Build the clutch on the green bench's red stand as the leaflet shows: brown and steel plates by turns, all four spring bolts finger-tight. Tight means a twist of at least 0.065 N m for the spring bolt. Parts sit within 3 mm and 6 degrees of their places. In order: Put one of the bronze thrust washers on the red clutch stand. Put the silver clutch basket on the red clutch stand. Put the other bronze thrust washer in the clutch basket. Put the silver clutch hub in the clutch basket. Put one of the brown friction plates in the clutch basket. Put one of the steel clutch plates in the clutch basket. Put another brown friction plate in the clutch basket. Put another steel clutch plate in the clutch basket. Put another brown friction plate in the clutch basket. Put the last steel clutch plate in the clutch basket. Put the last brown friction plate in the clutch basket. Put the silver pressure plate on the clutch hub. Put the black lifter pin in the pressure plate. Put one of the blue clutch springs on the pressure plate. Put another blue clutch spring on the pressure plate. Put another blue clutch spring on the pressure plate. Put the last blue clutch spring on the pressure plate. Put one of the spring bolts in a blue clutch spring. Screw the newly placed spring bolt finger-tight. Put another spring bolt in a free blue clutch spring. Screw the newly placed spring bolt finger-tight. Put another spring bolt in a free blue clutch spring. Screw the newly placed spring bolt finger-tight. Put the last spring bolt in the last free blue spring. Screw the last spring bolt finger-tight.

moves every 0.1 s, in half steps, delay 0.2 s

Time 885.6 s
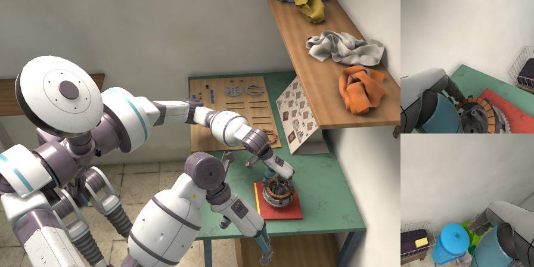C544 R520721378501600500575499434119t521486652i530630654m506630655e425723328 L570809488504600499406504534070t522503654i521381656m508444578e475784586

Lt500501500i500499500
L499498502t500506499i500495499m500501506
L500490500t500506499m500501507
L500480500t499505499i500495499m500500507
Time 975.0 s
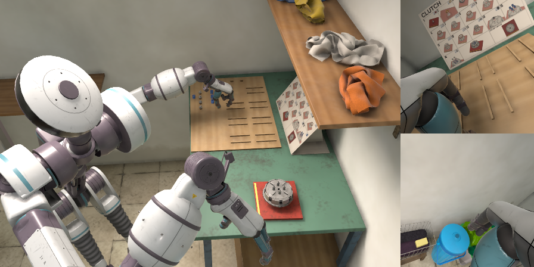C544 R520721378501600500575499434119t521486652i530630654m506630655e425723328 L518814634500600500403500476016t522467654i523417655m509446593e385781597

L463510605502480501500
L463510605503482499500e506496505
L464510603503482499500
L464512603500482500500
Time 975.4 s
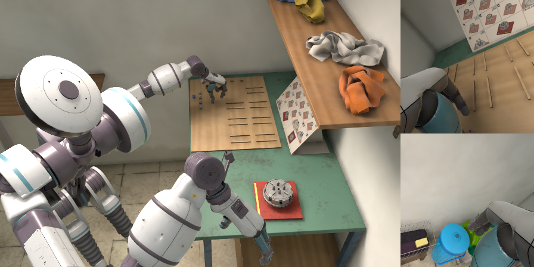C544 R520721378501600500575499434119t521486652i530630654m506630655e425723328 L510816656500600499408500461016t522467654i523417655m509446593e384779598

L464510603502484501500
L466510595502488501500
L469508585502492501500
L474506575
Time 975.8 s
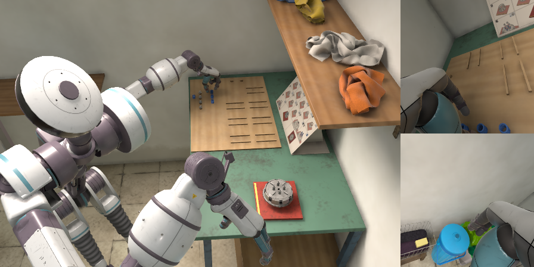C544 R520721378501600500575499434119t521486652i530630654m506630655e425723328 L502818677500600499413500450016t522467654i523417655m509446593e387777601

L480506564503498499500
L482506552
L485504542
L491502529
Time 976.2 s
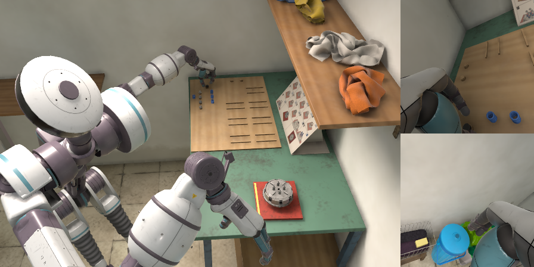C544 R520721378501600500575499434119t521486652i530630654m506630655e425723328 L497820693500600499415500447016t522467654i523417655m509446593e392773604

L495502518
L495502509
L498500504
hold
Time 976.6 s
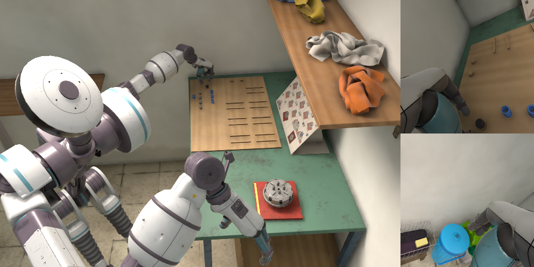C544 R520721378501600500575499434119t521486652i530630654m506630655e425723328 L494821700501600499415500447016t522467654i523417655m509446593e394772606

hold
hold
L503504495
L507508490
L511514488
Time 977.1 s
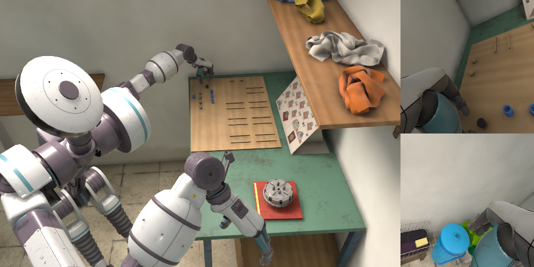C544 R520721378501600500575499434119t521486652i530630654m506630655e425723328 L494821700500600500415500447016t522467654i523417655m509446593e394772606

L511516488
L510518489
L506518492
L504516497
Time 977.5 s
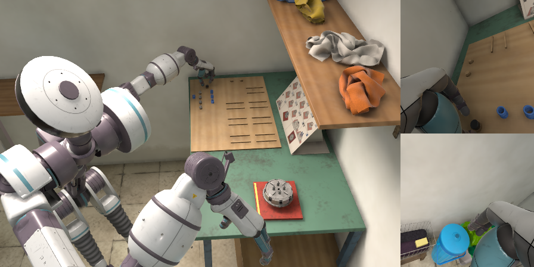C544 R520721378501600500575499434119t521486652i530630654m506630655e425723328 L496824698500600500415500447016t522467654i523417655m509446593e394773605

L500514500
L500510500
hold
L500502500
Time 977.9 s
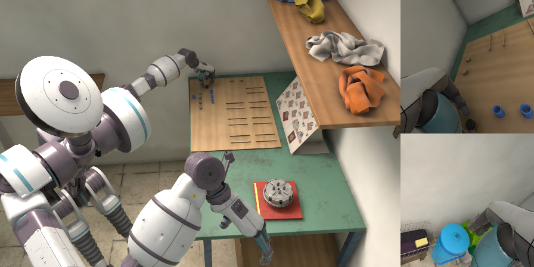C544 R520721378501600500575499434119t521486652i530630654m506630655e425723328 L497827697500600500415500447016t522467654i523417655m509446593e395775604

Lt500498500i500501500
Lt500494500i500504501
Lt500491500i501508501
Lt500495500i501507500
Lt500495500i501506500
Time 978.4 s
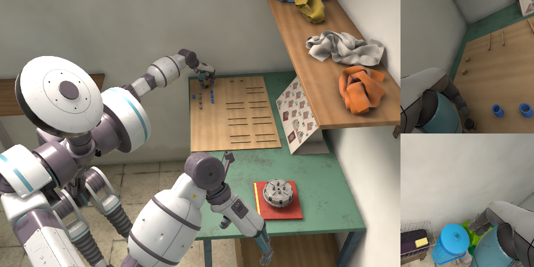C544 R520721378501600500575499434119t521486652i530630654m506630655e425723328 L497827697500600500415500447013t522465654i523418655m509446593e395775604

Lt500498499i501504499
Lt500495498i501506498m500500497
Lm500501496
Lt500494499i500506499
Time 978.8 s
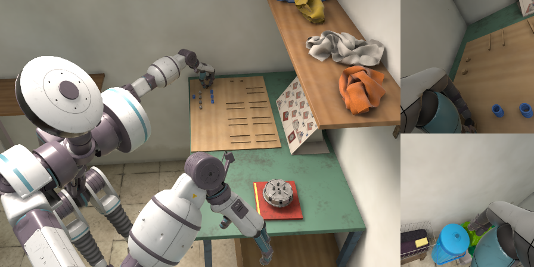C544 R520721378501600500575499434119t521486652i530630654m506630655e425723328 L497827697500600500415500447004t522460654i524424656m509446593e395775604

Li500505499m500500496
Lt501495499m500500496
L500498500m500500496
L500492500
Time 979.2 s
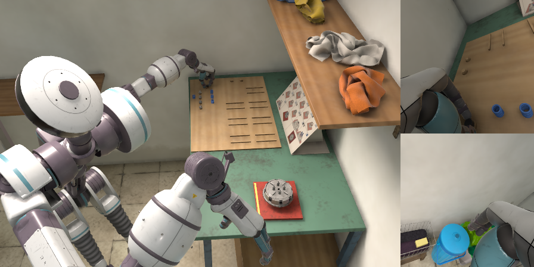C544 R520721378501600500575499434119t521486652i530630654m506630655e425723328 L497827697500600500415500447003t521459653i524425655m509446589e395775604

L500482500m500499497
L500472500
L500456500
L500446500
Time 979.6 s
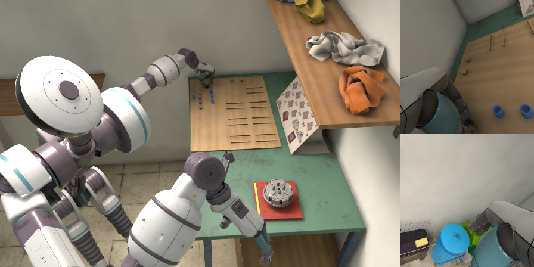C544 R520721378501600500575499434119t521486652i530630654m506630655e425723328 L497826697500600500415500447003t521460653i524426655m509446584e395774604

L500460500
hold
hold
hold
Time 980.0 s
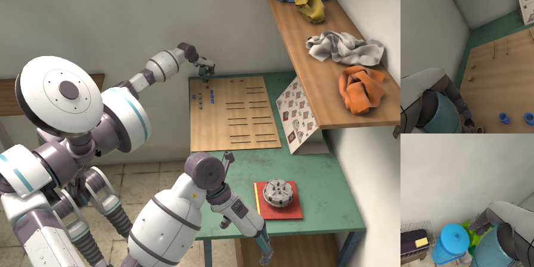C544 R520721378501600500575499434119t521486652i530630654m506630655e425723328 L497817697500600500415500447004t521460653i524426655m509445583e393771606

L500500500
L501498498
L504498488
L509498475
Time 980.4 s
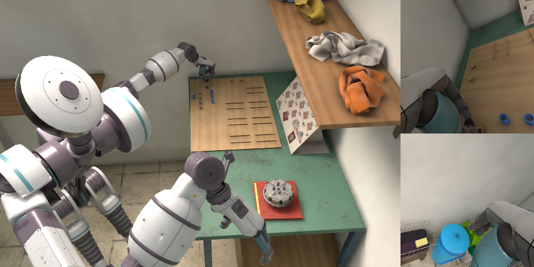C544 R520721378501600500575499434119t521486652i530630654m506630655e425723328 L497817697500600500415500447004t521460653i524426655m509445583e393771606

L515496454500502500500e485518485
L523494435500504500500
L531492415500510500500
L533490402500514500500
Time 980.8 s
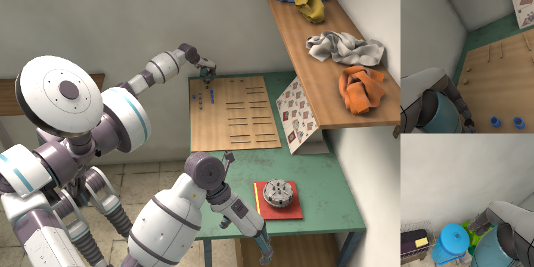C544 R520721378501600500575499434119t521486652i530630654m506630655e425723328 L500816689501600500415500448004t521460653i524426655m509445583e391774604

L538488393498516499500
L540488390498518499500
L540490390498520499500
L540490390498522499500
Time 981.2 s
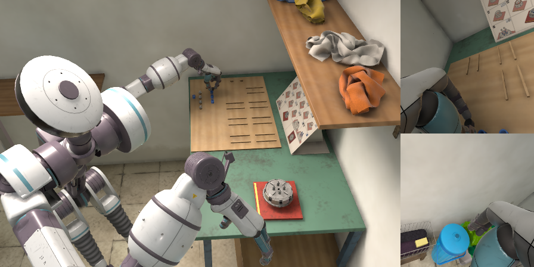C544 R520721378501600500575499434119t521486652i530630654m506630655e425723328 L506814671501600501410501456004t521460653i524426655m509445583e387776601

L540490390498522499500
L538490389497522501500
L540490390497524501500e509512496
L540490390498526499500
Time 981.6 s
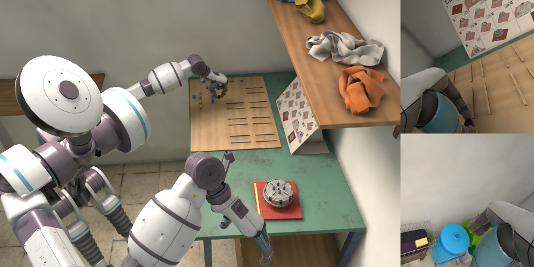C544 R520721378501600500575499434119t521486652i530630654m506630655e425723328 L515811645501600501404501471004t521460653i524426655m509445583e385779599

L540490390498526499500
L540490390497526501500
L540488390497526501500
L540490390498526499500
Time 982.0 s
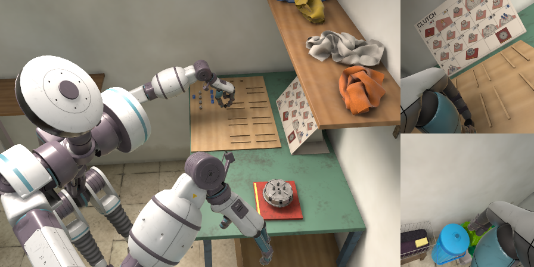C544 R520721378501600500575499434119t521486652i530630654m506630655e425723328 L522810625502600501401502486004t521460653i524426655m509445583e386780598

L540490390498526499500
L540490390498526499500
L540488390498528499500
L540488390498528499500
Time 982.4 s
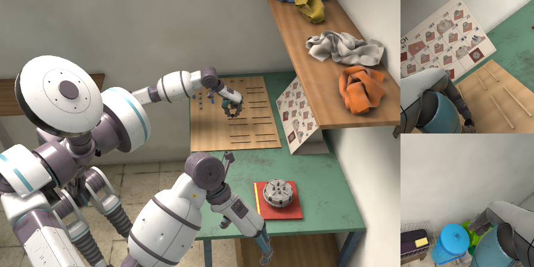C544 R520721378501600500575499434119t521486652i530630654m506630655e425723328 L530807603502600501400502505004t521460653i524426655m509445583e392781600

L540490390497526501500e556506509
L539490392498526499500t502495499
L540488390498526499500
L540488390498526499500
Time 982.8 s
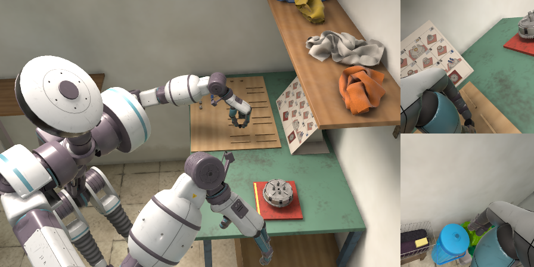C544 R520721378501600500575499434119t521486652i530630654m506630655e425723328 L537805580502600500403502523004t521460653i524426655m509445583e401781602

L540490390498526499500
L540490390498526499500
L540490390500524500500
L540488390500522500500
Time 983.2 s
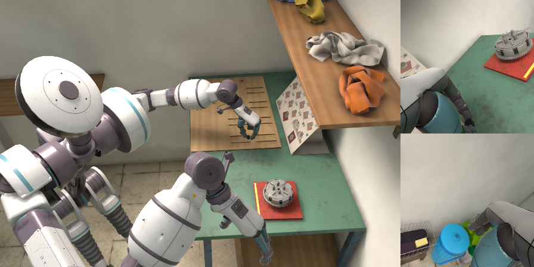C544 R520721378501600500575499434119t521486652i530630654m506630655e425723328 L545803558503600500409503541004t522460653i524426655m509445583e415781604

L540488390498522499500
L538488389498522499500
L538490389498520499500
L540490390498520499500
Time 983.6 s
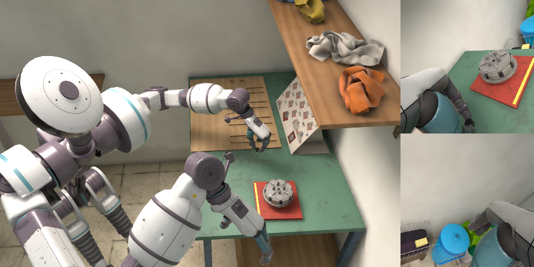C544 R520721378501600500575499434119t521486652i530630654m506630655e425723328 L553801535502600500417502555004t522460653i524426655m509445583e434778605

L540490390498518499500
L539492392498516499500
L536494397498514499500
L534498405498510499500
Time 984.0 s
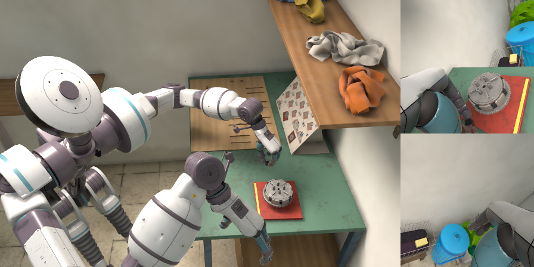C544 R520721378501600500575499434119t521486652i530630654m506630655e425723328 L561799512502600500425502566004t522460653i524426655m509445583e455773603

L529502418499506497500
L525508432
L517516450
L513524466e525486491
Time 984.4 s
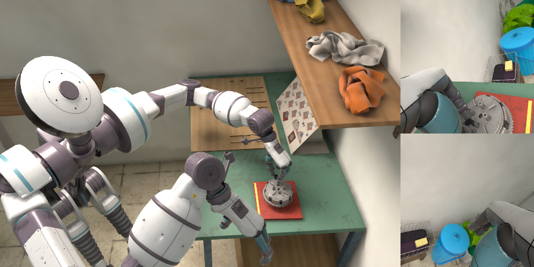C544 R520721378501600500575499434119t521486652i530630654m506630655e425723328 L567799494503600500429502571004t522460653i524426655m509445583e473765599

L507526483e508494497
L503518495
L500512500
L500504500498500499500
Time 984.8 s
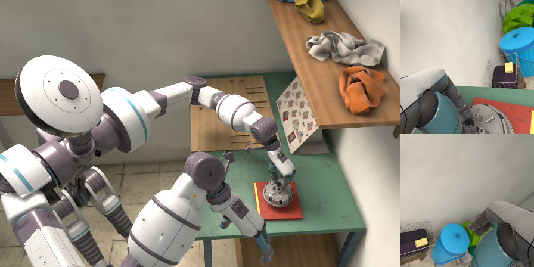C544 R520721378501600500575499434119t521486652i530630654m506630655e425723328 L570803488503600500429502570004t522460653i524426655m509445583e480761597

L500500500
hold
hold
L499502502
